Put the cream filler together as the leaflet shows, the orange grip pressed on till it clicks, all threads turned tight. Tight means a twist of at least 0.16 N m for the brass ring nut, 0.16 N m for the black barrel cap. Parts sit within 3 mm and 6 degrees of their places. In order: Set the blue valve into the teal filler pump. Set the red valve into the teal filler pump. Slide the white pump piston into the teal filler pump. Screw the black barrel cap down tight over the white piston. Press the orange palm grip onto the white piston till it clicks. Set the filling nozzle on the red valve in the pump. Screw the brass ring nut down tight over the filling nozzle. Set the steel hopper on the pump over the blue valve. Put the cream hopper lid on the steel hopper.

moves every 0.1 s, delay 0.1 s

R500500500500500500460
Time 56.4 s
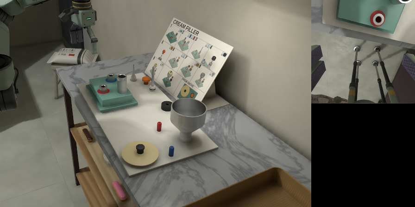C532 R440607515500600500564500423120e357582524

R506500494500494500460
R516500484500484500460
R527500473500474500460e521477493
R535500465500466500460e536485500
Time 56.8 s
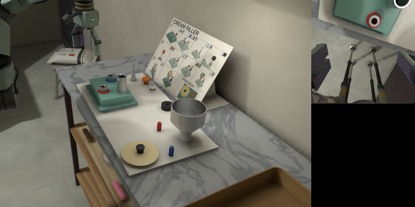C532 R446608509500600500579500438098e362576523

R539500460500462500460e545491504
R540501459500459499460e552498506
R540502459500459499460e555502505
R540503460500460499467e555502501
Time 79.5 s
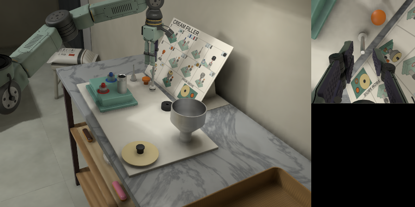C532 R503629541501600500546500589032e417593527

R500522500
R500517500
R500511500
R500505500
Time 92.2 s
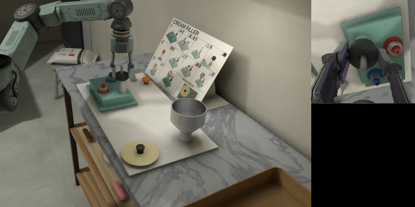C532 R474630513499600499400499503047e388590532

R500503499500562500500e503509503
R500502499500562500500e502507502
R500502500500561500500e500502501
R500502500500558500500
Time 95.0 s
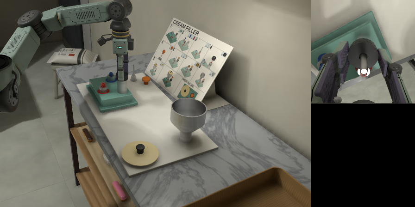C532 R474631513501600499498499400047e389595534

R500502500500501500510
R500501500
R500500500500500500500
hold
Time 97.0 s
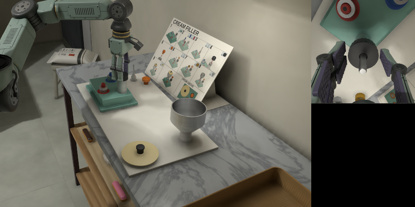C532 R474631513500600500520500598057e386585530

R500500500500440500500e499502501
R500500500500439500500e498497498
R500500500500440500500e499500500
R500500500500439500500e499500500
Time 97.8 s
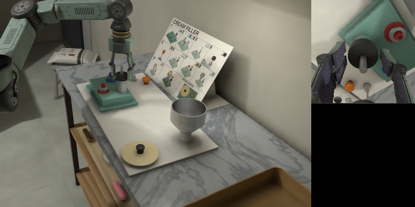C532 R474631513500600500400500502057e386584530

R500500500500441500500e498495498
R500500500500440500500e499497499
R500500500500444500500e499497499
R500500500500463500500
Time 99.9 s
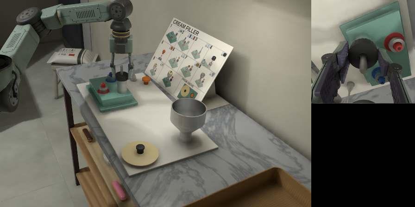C532 R474631513500600500401500515047e389593533

R500500500500560500500e499497499
R500500500500561500500e501501500
R500500500500561500500e499497499
R500500500500560500500e501501500
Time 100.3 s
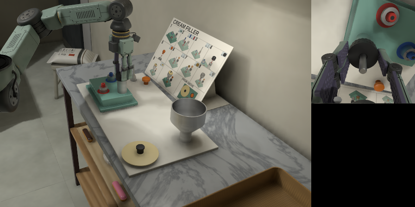C532 R474631513500600500449500586047e389593533

R500500500500559500500e500498499
R500500500500559500500e501500500
R500500500500560500500e500499500
R500500500501562500500e501502501
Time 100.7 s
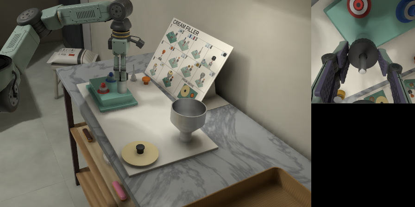C532 R474631513500600500531500595047e389593533

R500500500500561500500e499497499
R500500500500561500500e500501500
R500500500500560499500e498500500
R500500500500560500500e501502501
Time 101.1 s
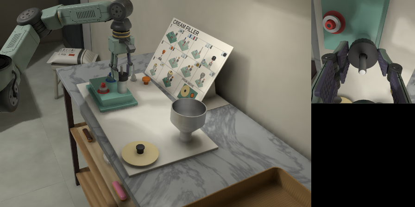C532 R474631513500600500593500536047e389593533

R500500499500561500500e499497499
R500500499500559499500e500501500
R500500499500560500500e499497499
R500500499500560500500e500502501
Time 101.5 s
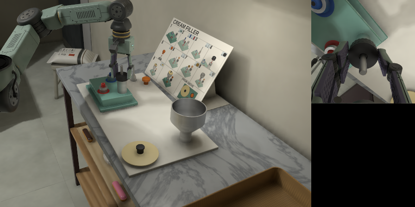C532 R474631513500600500587500452047e389593533

R500500499500560500500e499499500
R500500499500560500500
R500500499500556500500e505511503
R500500500500537500500
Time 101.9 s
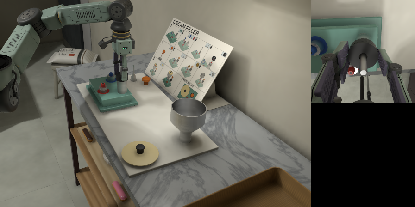C532 R474631513500600500520500402047e390595534

R500500500500515500500
hold
hold
R500499499500500500510
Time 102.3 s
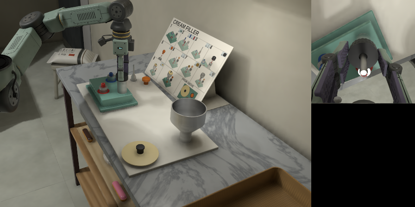C532 R474631513500600500497500400047e390596534

hold
hold
R500500500500496500500
R500500501500475500500
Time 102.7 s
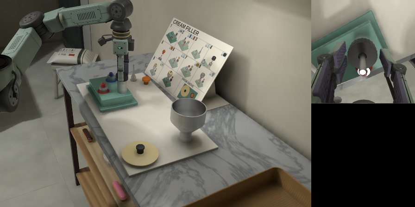C532 R474631513500600500498500400057e390596534

R500501501500453500500
R500500500500442500500
R500500500500440500500
R500500500500440500500e492477491
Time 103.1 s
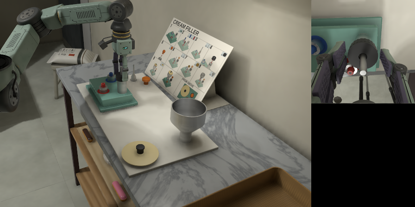C532 R474631513500600500560500420057e388589532

R500500500500440500500e494485494
R500500500500439499500e496492497
R500500500500440499500e499502501
R500500500500441500500
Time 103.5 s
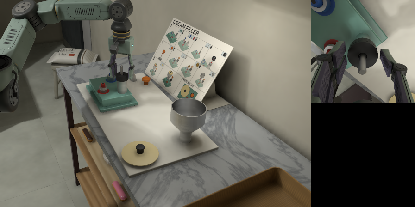C532 R474631513500600500600500495057e386585530

R500500500499440500500e500500500
R500499500500439500500e500500500
R500500500500440500500e501504502
R500500500500440500500e500502501
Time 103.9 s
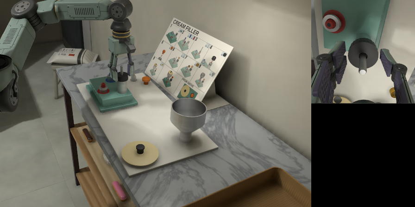C532 R474631513500600500568500573057e386585530

R500500500500440500500e499500500
R500500500500440500500e500502501
R500500500500439500500e499498499
R500500500500440500500e499500500
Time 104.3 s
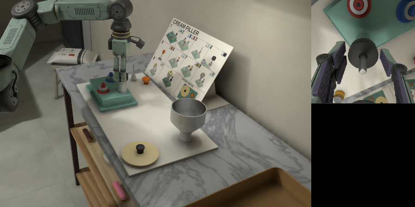C532 R474631513500600500488500599057e386585530

R499500500500440500500e498497499
R500500500500440500500e500502501
R500500500500440500500e500500500
R500500500500440500500e500502501
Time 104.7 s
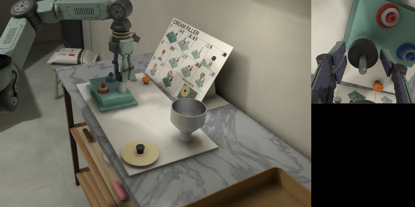C532 R474631513500600500416500555057e386585530

R500500500500439500500e500502501
R500500500500441500500e499500500
R500500500500440500500e500498499
R500500500500440500500e498497499
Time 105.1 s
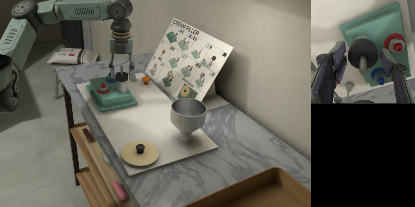C532 R474631513500600500405500470057e386584530

R500500500499444500500
R500500500500463500500
hold
R500500500500498500500
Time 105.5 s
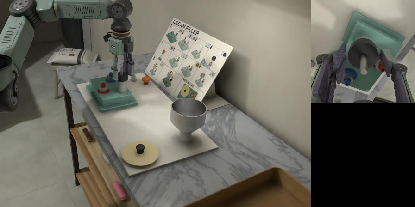C532 R474631513500600500442500419057e385581528

R500500500
hold
R500500500500500500486
hold
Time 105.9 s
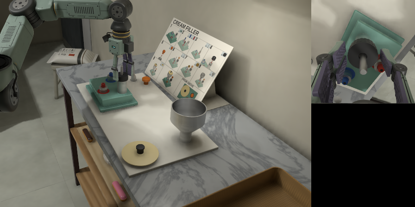C532 R474631513500600500442500418057e385581528

hold
hold
hold
hold
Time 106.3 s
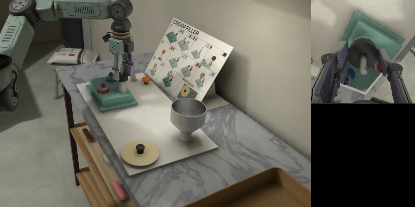C532 R474631513500600500443500418048e385581528

R500500499500505500494
R500500499500525500500
R500500499500547500500
R500500499500557500500e506525511
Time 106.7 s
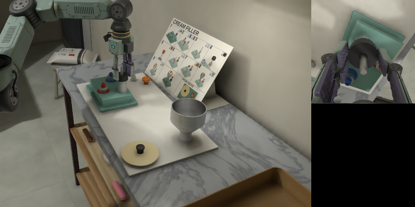C532 R474631513500600500425500434047e386584530

R500500499499560500500
R500500500499561500500
R500500500500560500500e502510503
R500500499500561500500e501506502
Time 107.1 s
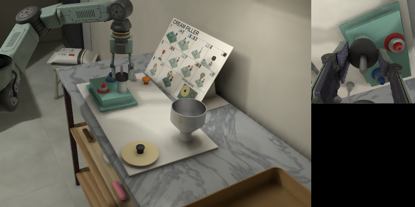C532 R474631513500600500401500514047e388593533

R500500499500561500500e499499500
R500500500500560500500e500502501
R500500500500560500500e499498499
R500500500500560500500e500501500
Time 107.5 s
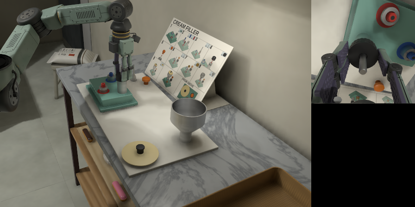C532 R474631513500600500448500585047e389593533

R500500500500561500500e499498499
R500500500500560500500e501503501
R500500500500561500500e501500500
R500500500500560500500e501500500
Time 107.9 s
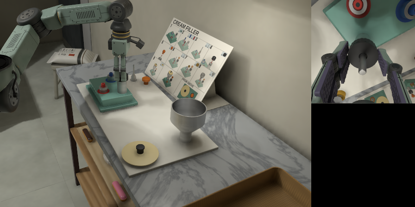C532 R474631513500600500533500595047e389593533

R500500500500559500500e500500500
R500500500500560500500e501501500
R500500500500560500500e500499500
R500500500500560500500e500500500
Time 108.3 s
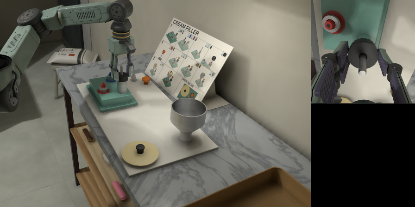C532 R474631513500600500593500536047e389593533

R500500500500561500500e498499500
R500500500500561499500e500501500
R500500499500561499500e499499500
R500500499500562500500e500500500
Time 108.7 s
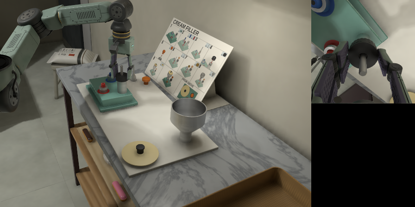C532 R474632513500600500588500452047e389593533

R500500500500560500500e501504501
R500500500500560499500e500501500
R500500500500557499500
R500500499500537500500
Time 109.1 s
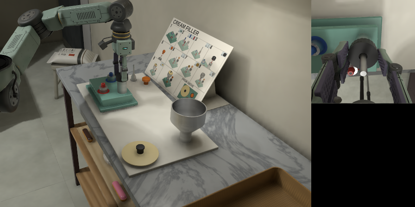C532 R474632513500600500519500402047e389594534

hold
R500500499500502500500
hold
R500500500500500500510
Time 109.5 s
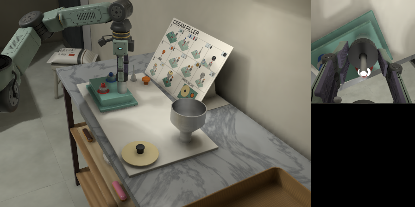C532 R474632513500600500497500400047e389596534

R500499500500500500509
hold
R500499500
R500499500500495500500
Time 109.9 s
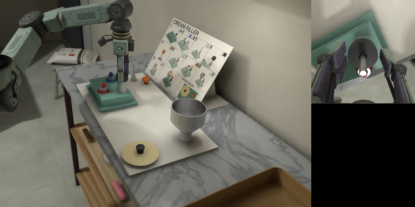C532 R474631513500600500497500400057e390596534

R500500500500476500500
R500501500500455500500
R500501500500444500500e492479493
R500500500500441500500
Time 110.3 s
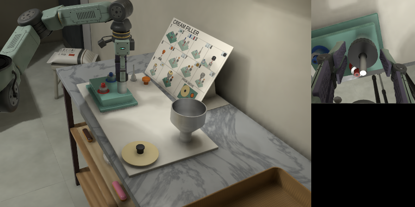C532 R474632513500600500539500408056e388590532

R500500500500441500500
R500500500500442499500e496490496
R500500500500441499500e498497499
R500500500499441500500e500502501
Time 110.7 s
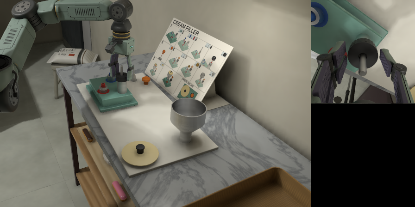C532 R474632513500600500595500470056e386585530

R500500500499443500500e501502501
R500500500500445500500e501503501
R500500500500465500500
hold
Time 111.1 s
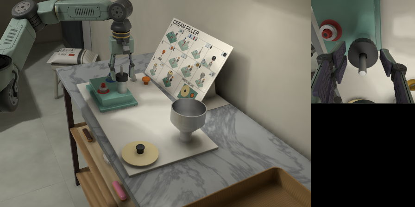C532 R474632513500600500588500547056e386585530

hold
hold
R500500500500500500486
hold
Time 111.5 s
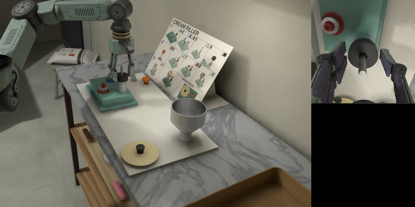C532 R474632513500600500586500551055e386585530

hold
hold
hold
hold
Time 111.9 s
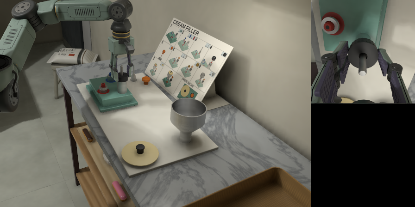C532 R474632513500600500586500551047e386585530

R500500500500511500493
R500500500500530500504
R500500500500544500500
R500500500500550500500
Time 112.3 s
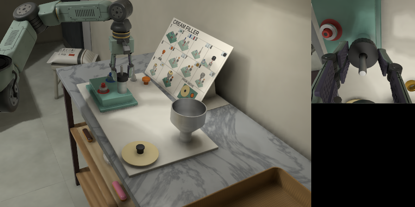C532 R474632513500600500599500516047e387589532

R500500500500549500500
R501500500500549500500e502505502
R501500500500550500500e500500500
R501500500500549499500e499499500
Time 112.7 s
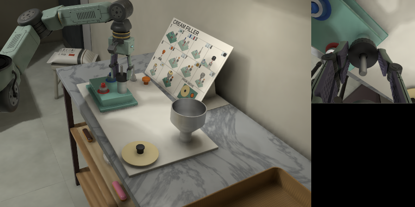C532 R474632513500600500585500447047e389593533

R501500500500546499500e498497499
R501500500500541499500
R501500500500534499500
R501500499500527500500
